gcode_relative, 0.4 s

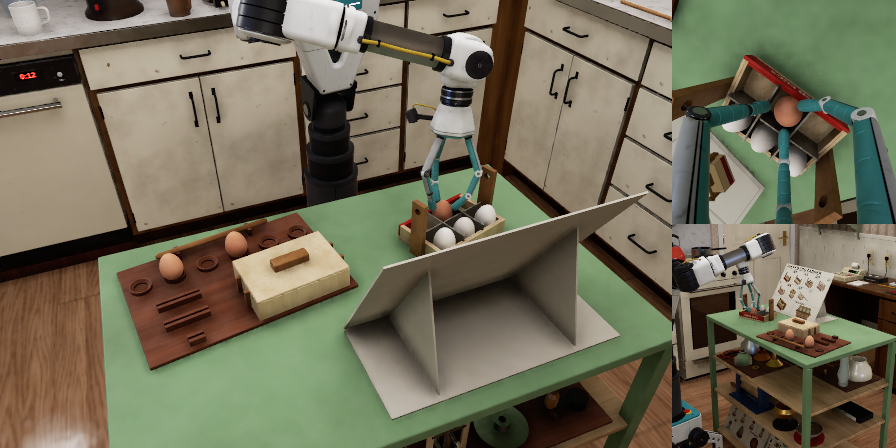R 577 -23 64, 16 -17 -97, -23 95 -20, 39, tips 0 -26 199, 23 13 200, -22 13 199. Base. Camera 1343 -627 737, -72 34 -60, 45 89 -3

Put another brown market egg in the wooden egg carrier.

G91 G1 X-18.3 Y-66.5 Z26.9 A1.6 B1.4 C4.1 S39.9
M100 (middle) -1.0 1.0 0.1
